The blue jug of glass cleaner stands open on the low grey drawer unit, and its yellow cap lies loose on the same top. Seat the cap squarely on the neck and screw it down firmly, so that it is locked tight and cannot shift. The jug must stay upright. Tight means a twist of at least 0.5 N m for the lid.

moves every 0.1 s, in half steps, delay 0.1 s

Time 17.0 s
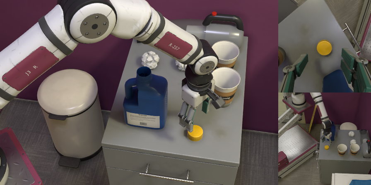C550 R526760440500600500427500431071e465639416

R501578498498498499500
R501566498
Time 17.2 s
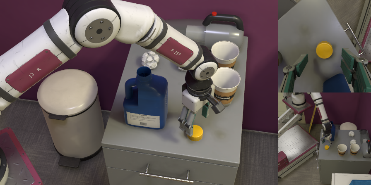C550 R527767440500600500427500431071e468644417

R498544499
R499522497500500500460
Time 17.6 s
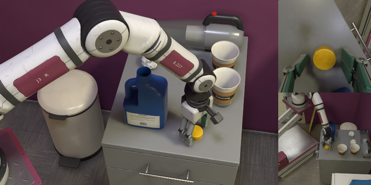C550 R527778440500600499428499431070e471652419

R500498500501500498460
R498498499501500498490
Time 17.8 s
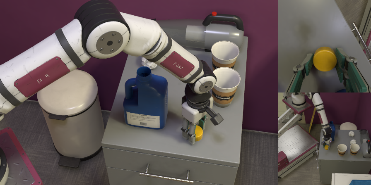C550 R527779440500600499428499431046e471653419

R498498499502500501490
R499498497502500501490
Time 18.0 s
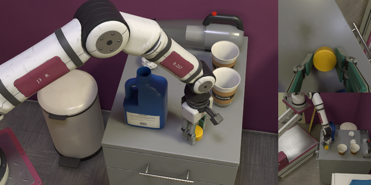C550 R527779441501600499428500431046e471652419

R499498497500500500500
hold
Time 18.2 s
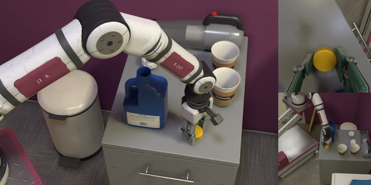C550 R527779441500600500428500431046e471652419

hold
R499470497500498500500
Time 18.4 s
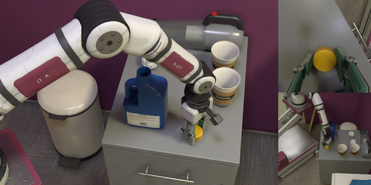C550 R527779440500600500428500431046e471652419

R498442499500496500500
R497412501500494500500
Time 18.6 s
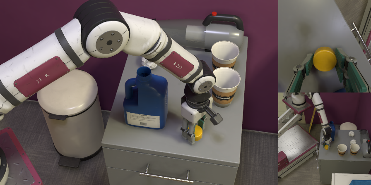C550 R526777440500600500428500430046e470651419

R493400502500494500500
R488392504500494500500
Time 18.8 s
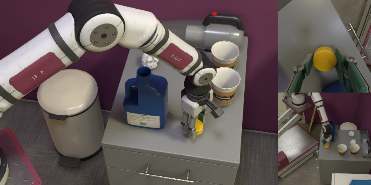C550 R526768441500600500430500429046e468645417

R482394508499492502500
R475394510499492502500
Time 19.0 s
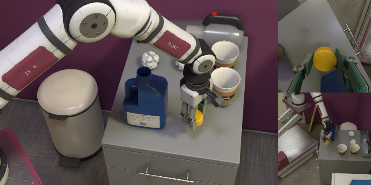C550 R525757441501600500432500427046e464637416

R470398513499492502500
R462402518502492501500
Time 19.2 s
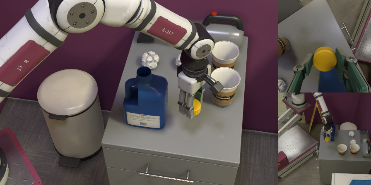C550 R523745442501600500434500425046e459629415

R452406521502494501500
R442416524499494502500
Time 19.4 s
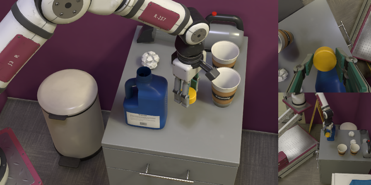C550 R519735445501600500436500423046e453622414

R433422531499492502500
R426438535499492502500
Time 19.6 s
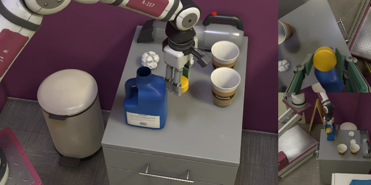C550 R513725447501600500438500421046e447616413

R418450538500492500500
R421468537500494500500
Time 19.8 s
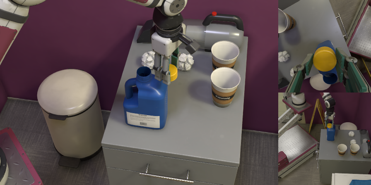C550 R505719451500600500441500420046e440611413

R428482534499494502500
R446492525
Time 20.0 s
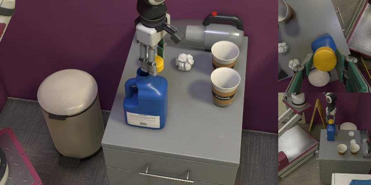C550 R496715456501600500443500418046e434607413

R462496516
R480496508502498501500
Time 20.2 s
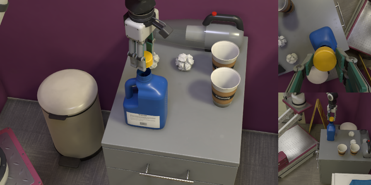C550 R489715459500600499444500417046e431605414

hold
hold
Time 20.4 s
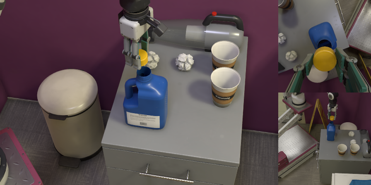C550 R487714460500600500445500417046e430605414

hold
R503514497491500488500
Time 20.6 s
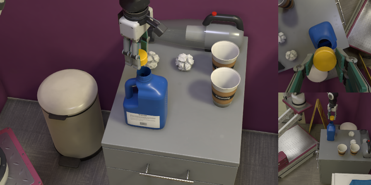C550 R487714460500600500445500417046e430605414

R503532497485500477500
R503538499485500477500
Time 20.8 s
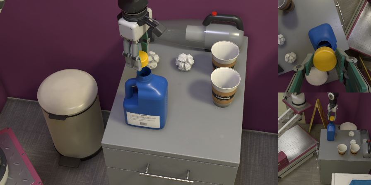C550 R487717460505600496445500417046e429605415

R503530497490500481500
R504520495
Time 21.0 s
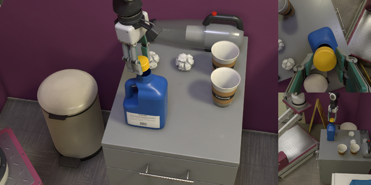C550 R488721460513599491445499417046e427606419

R505512493
R509504493500500500500
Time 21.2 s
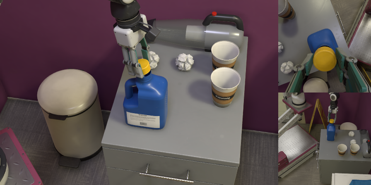C550 R488723459516598490445500417046e427607422

R509500493
R507502492504500506500
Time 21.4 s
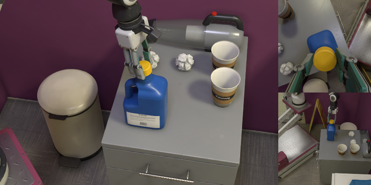C550 R489724459516598489445500417046e427607422

R506504494509500512500
R506506494511500517500
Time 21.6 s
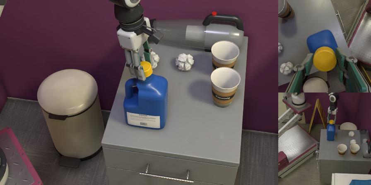C550 R490725458513599492445500417046e429607421

R503510497513500517500
R501512496510500514500
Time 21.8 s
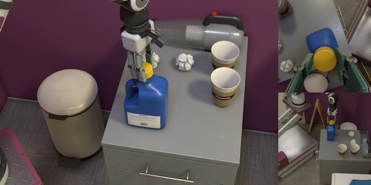C550 R490726458506600496445500417046e432608419

R501512496507500509500
R501514496
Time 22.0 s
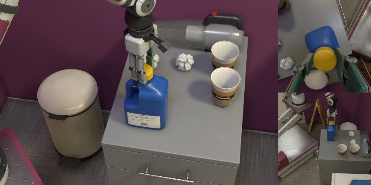C550 R490728458501600499445500417046e436609417

R499516497
R499518497
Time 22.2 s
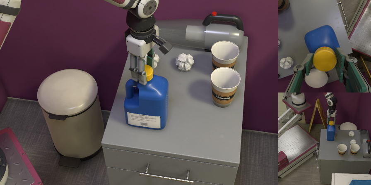C550 R490728458500600499445500417046e437610417

R499518496502500501500
hold
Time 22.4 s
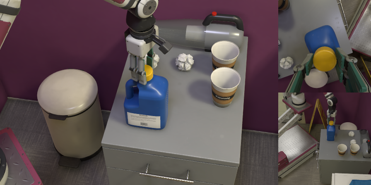C550 R490728458500600500445500417046e437610417

hold
R499518496502546501500
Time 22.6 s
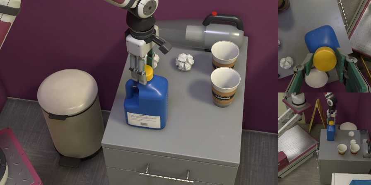C550 R490728458500600500445500417046e437610417

R499520496502592501500
R499520496502612501500
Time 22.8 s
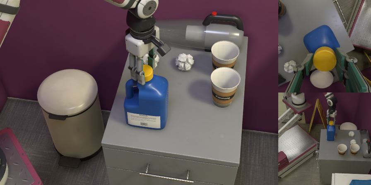C550 R490728458500600500427500431046e436610418

R499520497502614501500
R499520497500614500500
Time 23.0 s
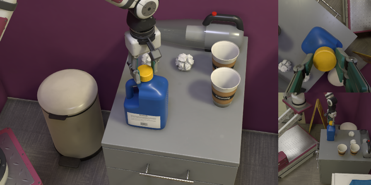C550 R490728458500600500406500467046e434610421

R499520497500612500500
R499520497500612500500
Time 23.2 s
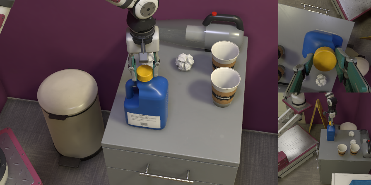C550 R490728458500600500400500508046e432611424

R499520497500614500500
R499520497500612500500
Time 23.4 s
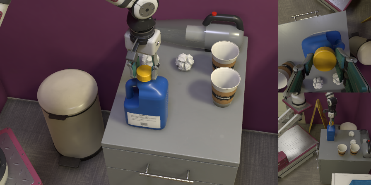C550 R490728458500600500412500547046e430611427

R499520497500614500500e480520544
R499520497502612501500e482522544
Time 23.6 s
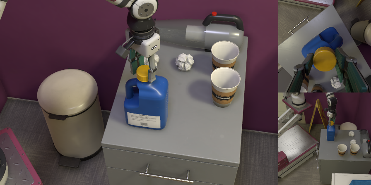C550 R490728458500600500439500579046e427612431

R499520497502614501500e482522543
R499520497500614500500e485524541
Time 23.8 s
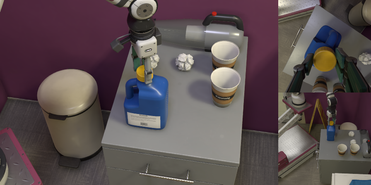C550 R490728458500600500477500597046e424614435

R499520497500614500500
R499522497503614499500
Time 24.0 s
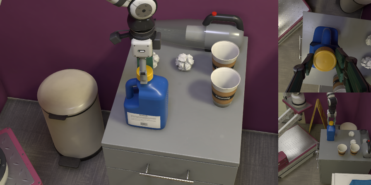C550 R490728458500600499519501598046e422615439

R499522497501612498500
R499522497500612500500
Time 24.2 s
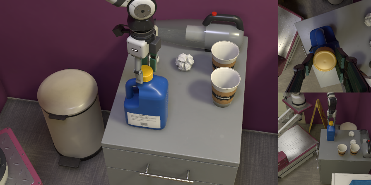C550 R490728458500600500557501582046e420617442

R499522497501614498500
R499522497501612498500
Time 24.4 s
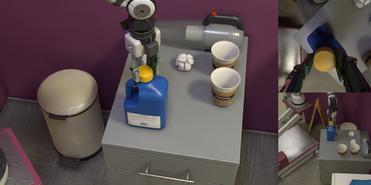C550 R490728458500600500585501552046e418620446

R499522497500608500500
R499522497500586500500
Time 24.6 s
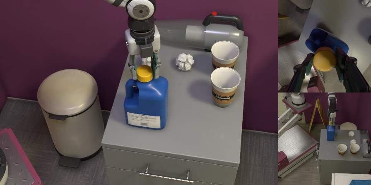C550 R490729458500600500599500513046e416622450

R499522496501558498500
R499522496501530498500
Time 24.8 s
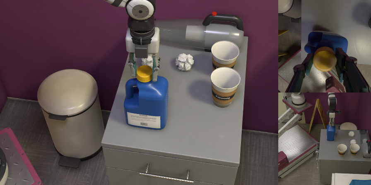C550 R490729458500600500599500486046e414625453

R499522496500512500500
hold
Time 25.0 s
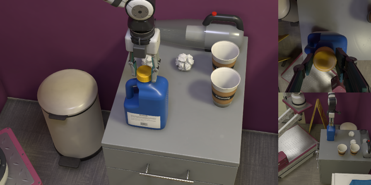C550 R490729458500600500598500478046e414626453

hold
R499510497
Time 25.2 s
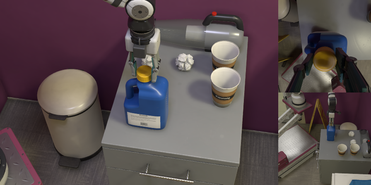C550 R490729458500600500598500478046e414626454

R499500497498500499513
R499496497
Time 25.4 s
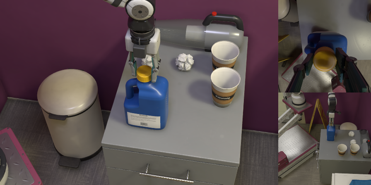C550 R490729458500600500598500478046e413626453

hold
R501496498
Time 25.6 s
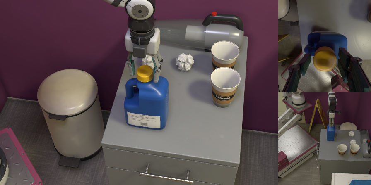C550 R490729458500600500598500478059e413626454

R501492498
R501470498
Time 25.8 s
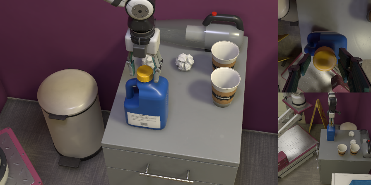C550 R490729458500600499598500478059e413626454

R499452497
R499464497
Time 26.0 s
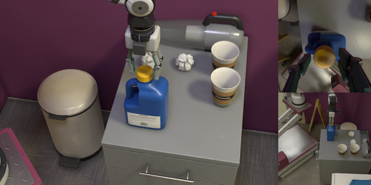C550 R491725458500600499598500478059e413625453

hold
hold
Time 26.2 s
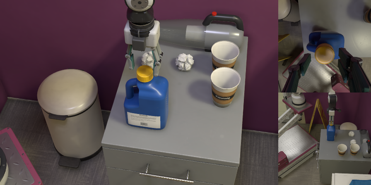C550 R490722458500600499598500478059e411623452

R499498497500500500471
hold
R501496498
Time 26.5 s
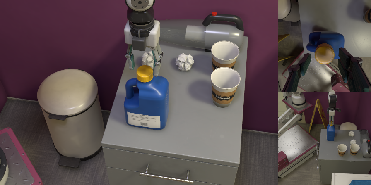C550 R490722458500600499598500478059e411623452

hold
hold
